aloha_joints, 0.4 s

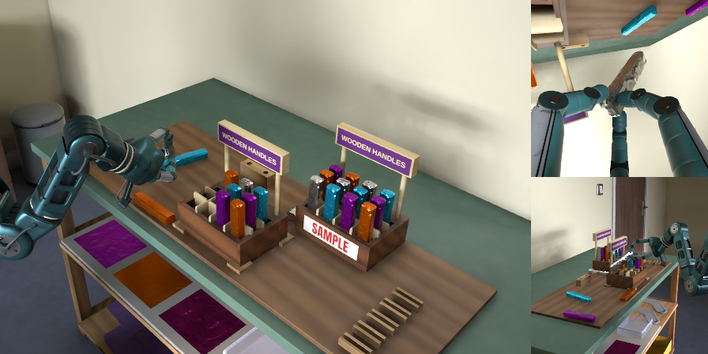R joints 12 17 132 22 -106 -84, 518 76 200, 49 79 -37, -47 60 65, 19, tips 0 -23 152, 6 4 150, -20 11 152. Torso joints 607. Base. Camera 436 -1001 834, 23 80 -55, 96 -26 2
[0.216, 0.294, 2.302, 0.385, -1.853, -1.474, 0.13, 0.000, -0.023, 0.152, 0.006, 0.004, 0.150, -0.020, 0.011, 0.152, 0.607, 0.000, 0.000, 0.000]

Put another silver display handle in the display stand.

[0.206, 0.507, 2.300, 0.134, -1.897, -2.064, 0.02, -0.001, -0.006, 0.144, -0.002, 0.000, 0.146, 0.000, -0.005, 0.138, 0.607, 0.000, 0.000, 0.000]
